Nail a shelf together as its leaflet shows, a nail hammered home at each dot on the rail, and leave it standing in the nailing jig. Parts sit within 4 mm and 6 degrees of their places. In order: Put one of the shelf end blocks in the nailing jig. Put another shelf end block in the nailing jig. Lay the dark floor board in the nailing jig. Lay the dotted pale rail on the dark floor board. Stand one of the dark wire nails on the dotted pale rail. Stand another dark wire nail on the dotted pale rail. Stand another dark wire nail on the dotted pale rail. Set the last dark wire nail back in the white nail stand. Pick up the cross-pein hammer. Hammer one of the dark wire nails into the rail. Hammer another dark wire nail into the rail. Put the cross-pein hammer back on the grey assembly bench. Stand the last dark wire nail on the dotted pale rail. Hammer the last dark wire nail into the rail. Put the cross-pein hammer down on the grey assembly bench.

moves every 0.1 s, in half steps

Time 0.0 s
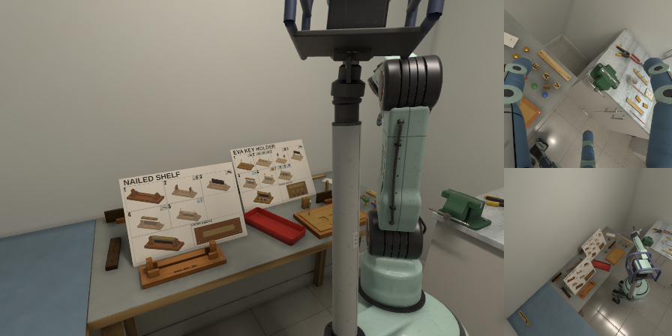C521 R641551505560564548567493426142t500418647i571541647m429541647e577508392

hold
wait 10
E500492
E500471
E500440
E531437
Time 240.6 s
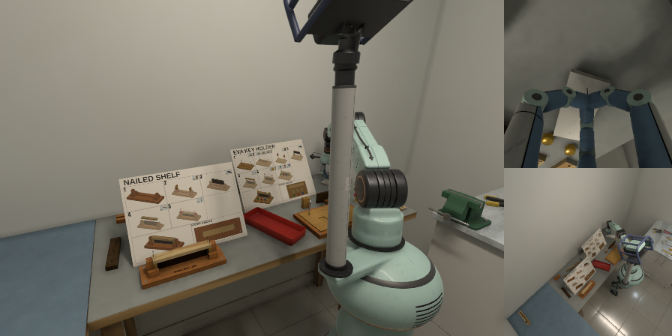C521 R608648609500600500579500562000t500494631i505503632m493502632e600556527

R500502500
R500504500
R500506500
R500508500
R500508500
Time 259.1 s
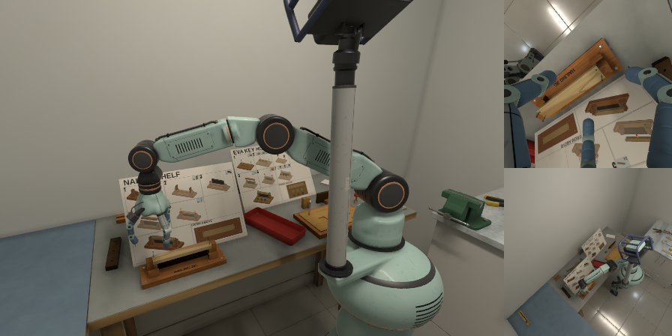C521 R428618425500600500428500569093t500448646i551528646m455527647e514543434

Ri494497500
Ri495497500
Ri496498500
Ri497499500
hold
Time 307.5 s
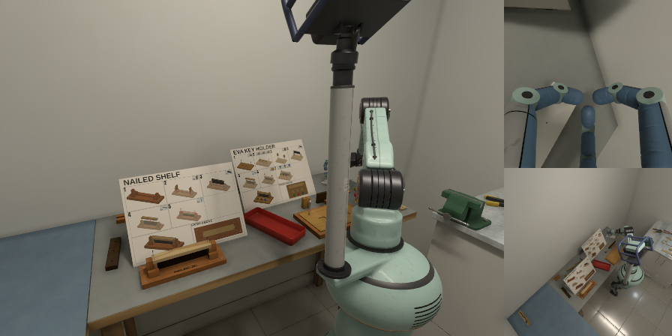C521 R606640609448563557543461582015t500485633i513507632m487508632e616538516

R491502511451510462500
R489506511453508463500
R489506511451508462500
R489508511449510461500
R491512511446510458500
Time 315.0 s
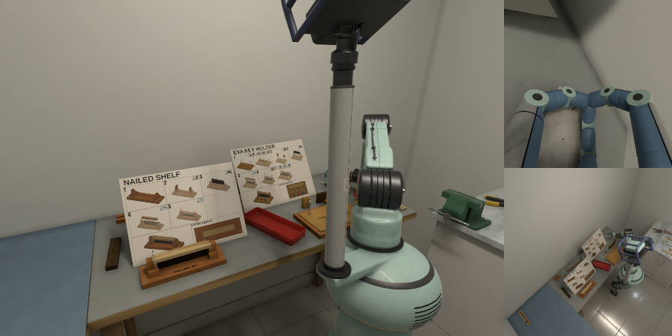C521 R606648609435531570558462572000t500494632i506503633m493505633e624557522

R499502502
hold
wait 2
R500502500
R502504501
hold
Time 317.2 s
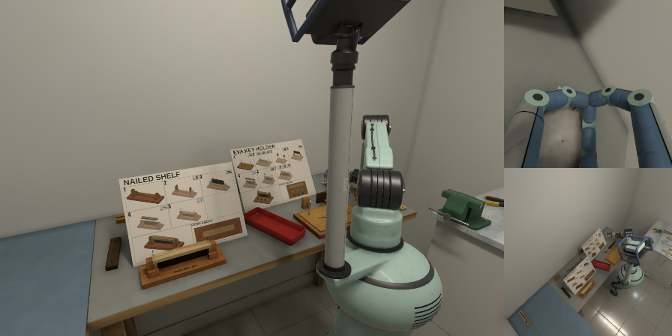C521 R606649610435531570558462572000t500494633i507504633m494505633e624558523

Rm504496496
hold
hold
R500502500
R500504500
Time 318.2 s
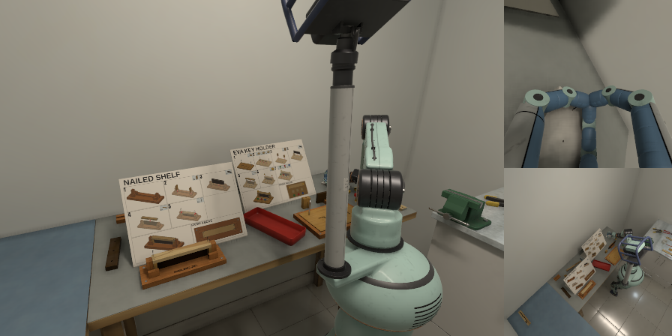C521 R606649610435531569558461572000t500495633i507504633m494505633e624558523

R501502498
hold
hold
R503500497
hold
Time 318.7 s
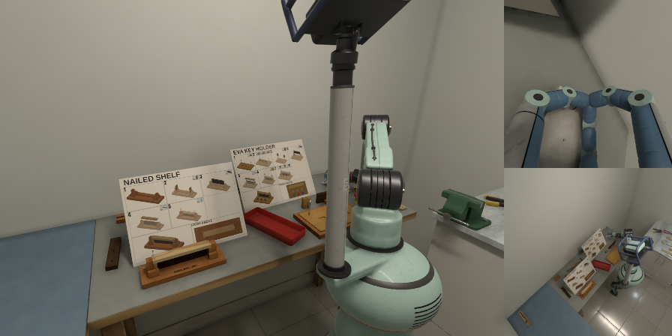C521 R606649609435531569558461572000t500495633i506505633m494505633e624558523

hold
hold
hold
R500502500
hold
R498504499
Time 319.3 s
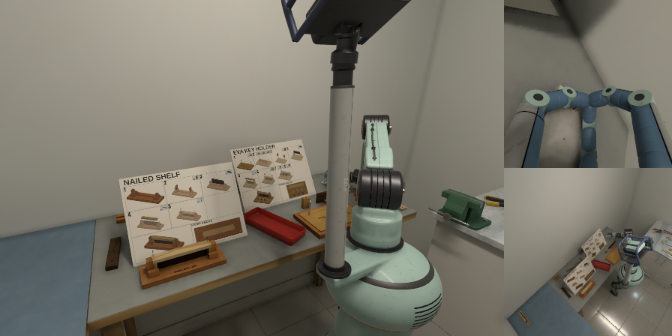C521 R606649609435531569558461572000t500495633i506505633m494505633e624558522

hold
R500504500
hold
hold
R497504501
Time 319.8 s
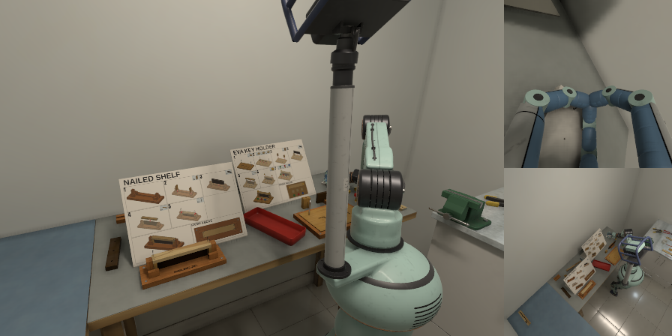C521 R606649609435531570558461572000t500495633i507505633m495505633e624558523

hold
R497504501
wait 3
R497504503
hold
hold
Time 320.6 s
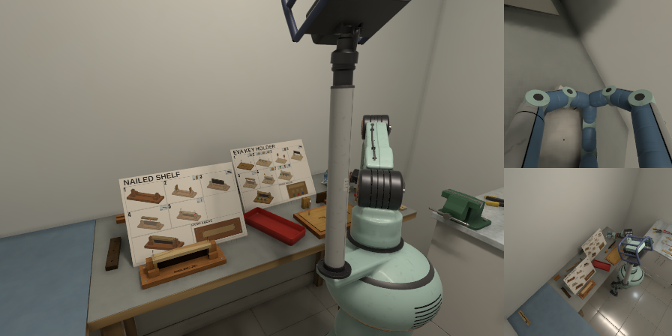C521 R606649610436532570558461571000t500495633i507505633m495505633e624558523

hold
R496504500
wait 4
R496502500
hold
hold
R496504500
hold
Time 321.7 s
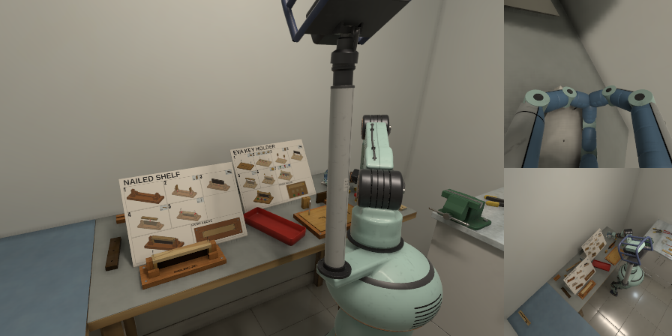C521 R606649610436531570558461571000t500495633i507505633m495505633e624558523

hold
hold
R496504498
hold
hold
R498506499
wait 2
R498504499
R499506497
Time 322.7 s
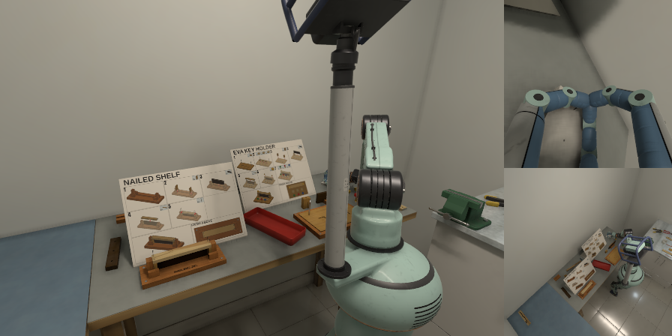C521 R606649610435532570558461572000t500495633i507505633m495505633e624558523

hold
hold
hold
R501506498
hold
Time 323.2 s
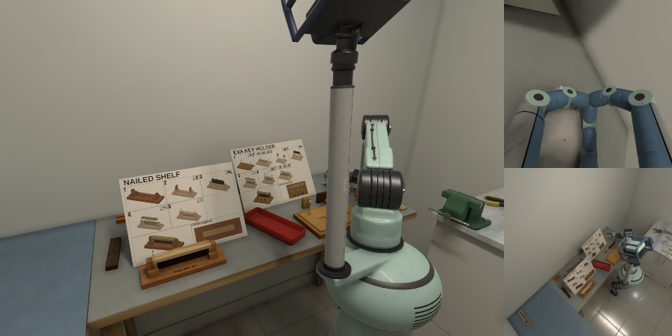C521 R606649610435531569558461572000t500495633i507505633m495506633e624558523

hold
Rt500502498i495496496m502496497
Rt500502499i495497497m502496498
Ri496497497m501496498
Rt500501499i496497498
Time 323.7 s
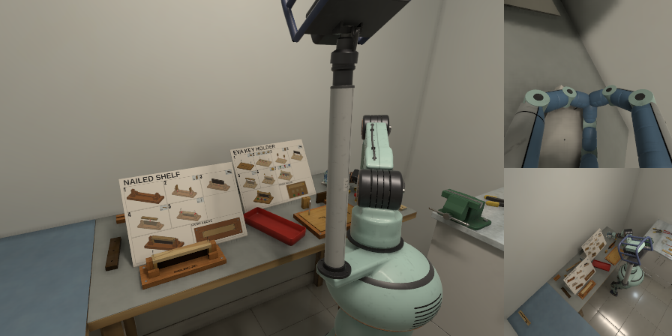C521 R606649610435531569558461572000t500495633i507505634m495506633e624558523

Rm500497498
Ri497498498
Rm500497499
hold
Rm499497499
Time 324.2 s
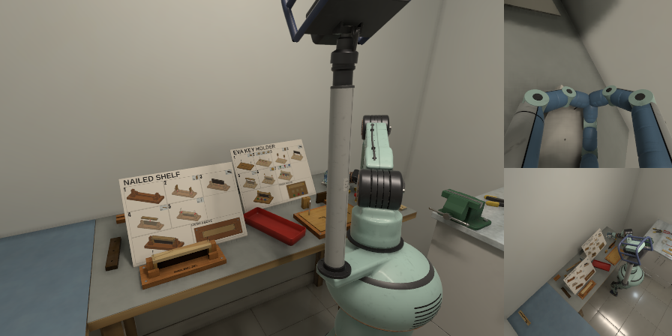C521 R606649610435531569558461572000t500494633i507505634m496506633e624558523

R502502496499500502500
hold
R503504497
hold
hold
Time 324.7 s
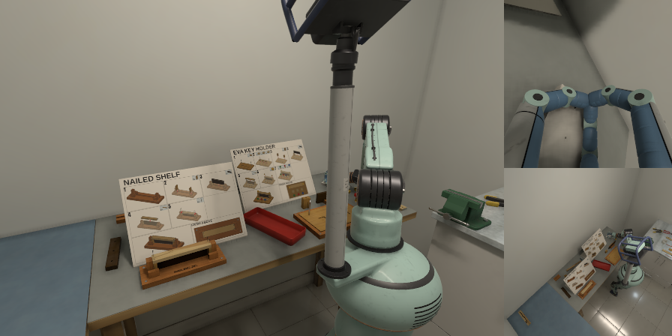C521 R606649609435531569557461572000t500494632i507503633m496506632e624558523

Rt500501500i498499499
hold
R502502496
R504502495
R504502495
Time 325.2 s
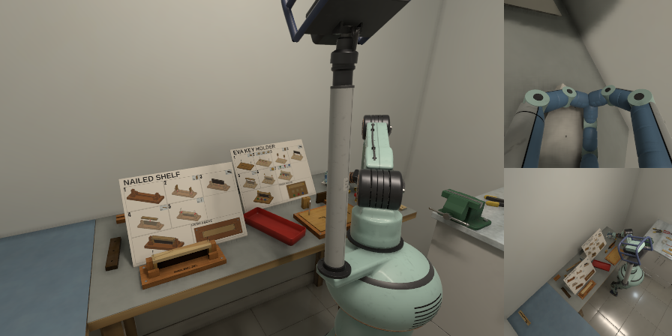C521 R606649609435531569557461572000t500494633i507503633m496506633e625558522

R504502495
hold
hold
hold
Ri499500500m499498500
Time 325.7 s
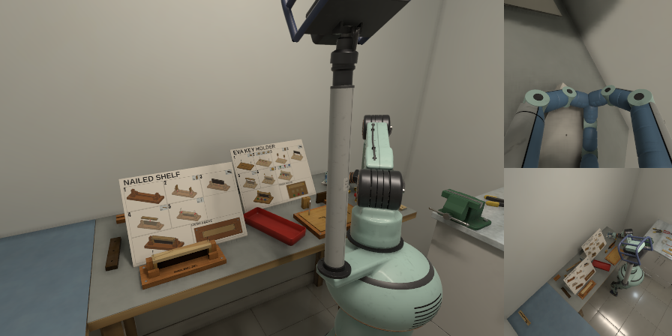C521 R607649608435531569558461572000t500494633i507503633m496506633e625558522

Rt500499500i499500500m500499500
Rt500498500i502501500m498501500
Rt500496500i504502500m496502500
Rt500490500i508505499m490504500
Ri506504499m489503500
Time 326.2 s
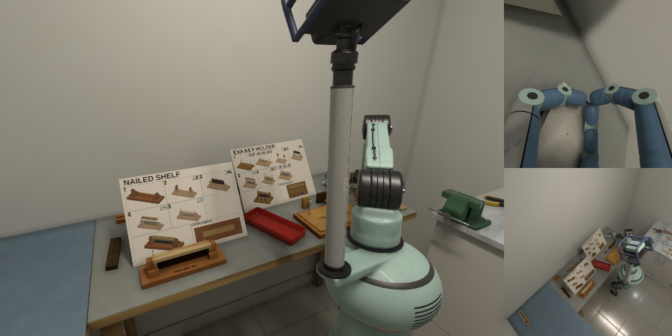C521 R607649608435531569558461572010t500487633i512506633m492510632e625558522

Rt500495500i503502500m489502501
Rm491500501
Rm491499502
R502500501m492498502
hold
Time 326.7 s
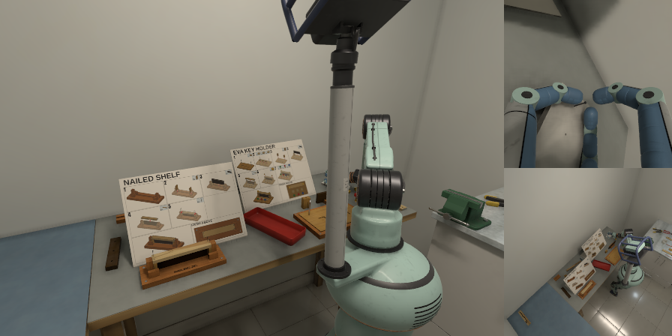C521 R607649608435531569558461572017t500484633i514508633m487511631e625557522

R501498498m493496502
R501498498m493496502
Rm494495502
hold
Rm497497501
Rm498497501
hold
Rm499497501
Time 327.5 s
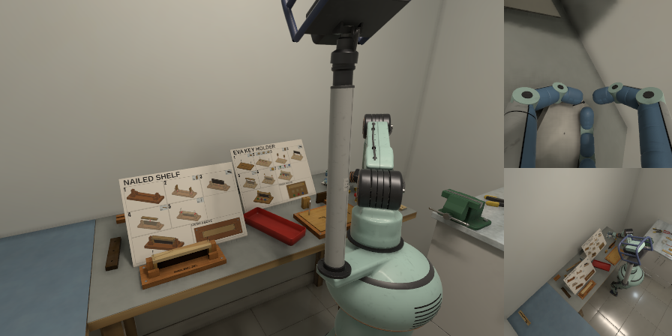C521 R607648608435531569558461572017t500484633i514508633m483508633e625556522

R503498497
R512492488m499498500
R516482483m500499500
R516468483m501500500
R512460488494502498500m503501499
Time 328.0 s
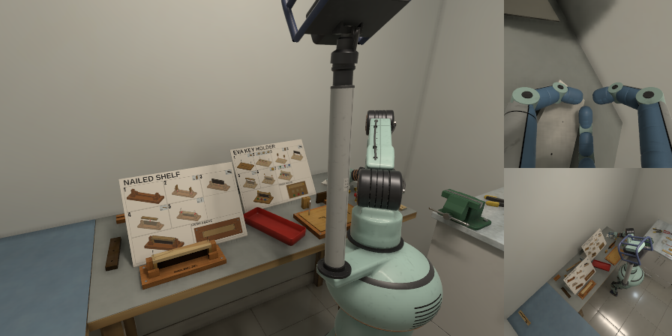C521 R610643605435532569558462572016t500484633i514508633m484506634e627552520

R508456492486506492500m503502499
R502466496477508488500
R497478501471510486500
R497490503468512482500
R497492503468512482500
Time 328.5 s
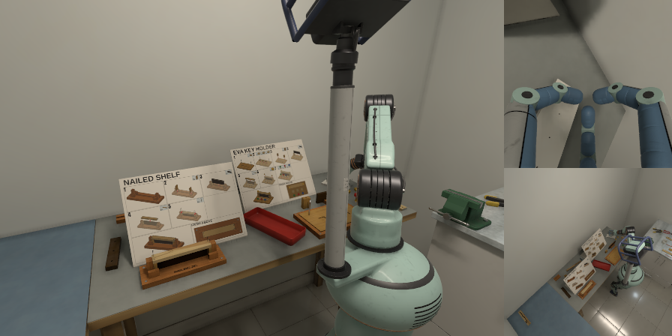C521 R611637604447555564561472574015t500484633i513508633m486508633e620537514

R497492503468512482500
R497492503468512482500
R496492505468512482500
R496492505468512482500
R496492505468512482500
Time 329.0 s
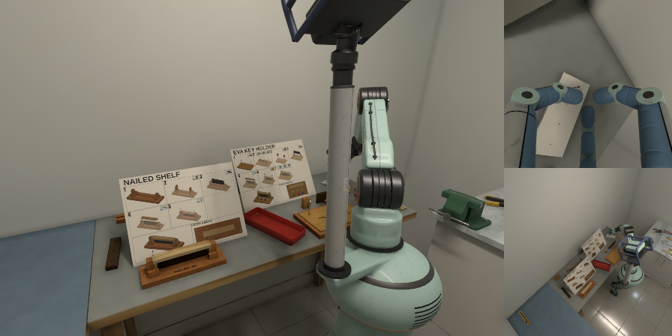C521 R610636605465579549566483574015t500484633i513508633m486508633e612530511

R494492504466512482500
R496494505466512482500
R496494505468512482500
R496496505468512482500
R496500505468514482500
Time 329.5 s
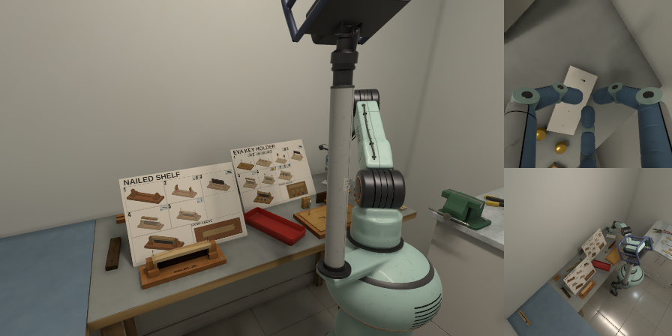C521 R610634605483595526572494569015t500484633i513508633m486508633e605532514

R495510507468514482500
R491518511466512482500
R490524513470512483500
R489526511478510486500
R493518506486506492500
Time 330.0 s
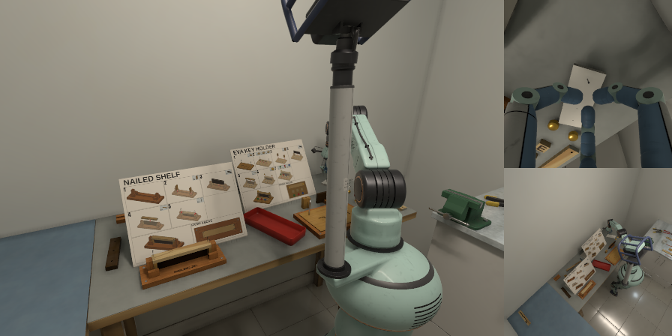C521 R608640607499600501578500562015t500484633i513508633m486508633e600549524

hold
R500502500
hold
hold
R500516500
R501532498
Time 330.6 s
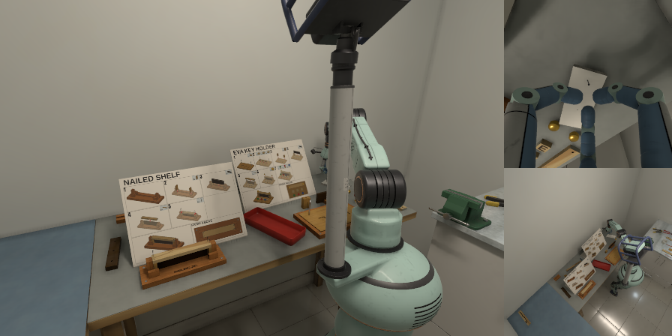C521 R608641608500600500579500562015t500484633i513508633m486508633e600552525

R501538498
R501534498
R501528498
R500518500
R500516500
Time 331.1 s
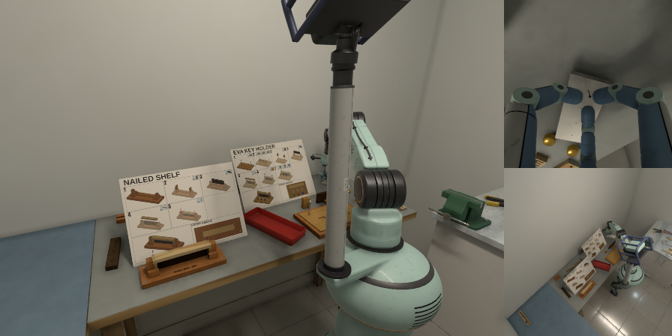C521 R608649607500600500579500562015t500484633i513508633m486508633e600556527

R500516500
R500510500
hold
hold
hold
R500498500
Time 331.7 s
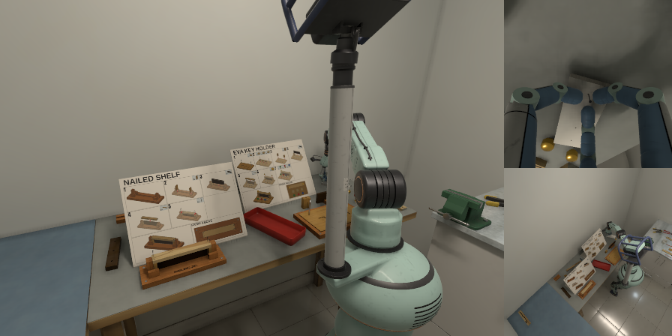C521 R608651607500600500579500562015t500484633i513508633m486508633e600557527

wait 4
R500502500
hold
hold
hold
Rt500505500i495497500m505497500
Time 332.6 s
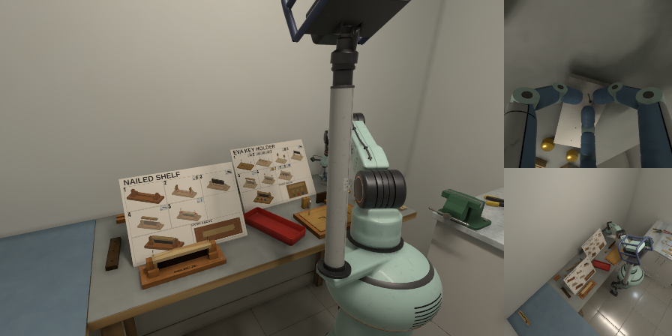C521 R608652607500600500579500562015t500484633i513507633m486508633e600557527

hold
Rt500505500i495497500
Rt500505499i495497499m505497499
Rt500505500i495497500m505497500
Rt500505500
